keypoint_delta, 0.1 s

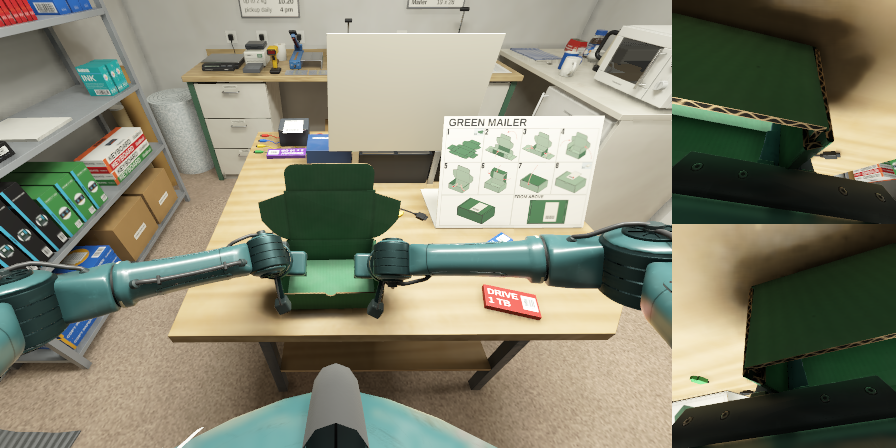R 93 536 416, 0 84 55, -100 -1 1, 10. L -116 538 423, 0 85 53, -100 0 1, 11. Base. Head 0 43. Camera 560, 0 68 73, 100 0 0

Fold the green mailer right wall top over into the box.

R502520503499500498508500498 L499518498506498504497498503 B500500500
